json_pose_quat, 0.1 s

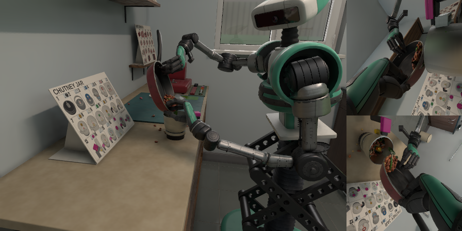R 558 -47 1092, 81 39 -44, -56 73 -39, 0, tips 16 40 124, 21 52 126, 4 52 125, -13 55 121, -27 53 108. L 508 103 959, 99 -13 0, 9 64 -77, 0, tips 16 -40 124, 22 -52 126, 4 -52 126, -12 -53 120, -27 -58 109. Base. Camera 332 1004 1244, 16 -94 -32, -98 -17 3
{"right": {"position": [0.558, -0.047, 1.092], "rotation": [0.531, -0.367, 0.764, 0.000], "gripper": 0.000, "thumb": [0.016, 0.040, 0.124], "index": [0.021, 0.052, 0.126], "middle": [0.004, 0.052, 0.125], "ring": [-0.013, 0.055, 0.121], "little": [-0.027, 0.053, 0.108]}, "left": {"position": [0.508, 0.103, 0.959], "rotation": [0.620, -0.255, 0.659, -0.341], "gripper": 0.000, "thumb": [0.016, -0.040, 0.124], "index": [0.022, -0.052, 0.126], "middle": [0.004, -0.052, 0.126], "ring": [-0.012, -0.053, 0.120], "little": [-0.027, -0.058, 0.109]}, "base": [0.000, 0.000, 0.000]}

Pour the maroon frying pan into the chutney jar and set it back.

{"right": {"position": [0.567, -0.047, 1.100], "rotation": [0.542, -0.365, 0.757, -0.001], "thumb": [0.021, 0.079, 0.102], "index": [0.019, 0.030, 0.115], "middle": [0.004, 0.044, 0.121], "ring": [-0.012, 0.051, 0.119]}, "left": {"position": [0.528, 0.100, 0.968], "rotation": [0.627, -0.247, 0.652, -0.346], "thumb": [0.020, -0.077, 0.102], "index": [0.019, -0.033, 0.118], "middle": [0.005, -0.045, 0.122], "ring": [-0.012, -0.049, 0.118]}, "base": [-0.001, 0.000, -0.001]}
